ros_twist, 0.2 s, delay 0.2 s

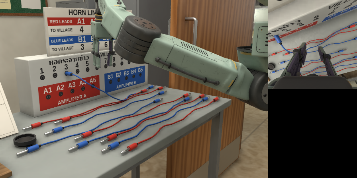R 764 69 174, 10 -3 -99, -36 -93 -1, 38. Base. Camera 31 767 324, 62 -74 -25, -77 -64 -1

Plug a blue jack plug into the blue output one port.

twist: {linear: {x: -0.012, y: -0.208, z: -0.001}, angular: {x: 0.00, y: 0.00, z: -0.72}}
gripper: {position: 0.038}
cmd_vel: {linear: {x: 0.000, y: 0.000}, angular: {z: 0.00}}
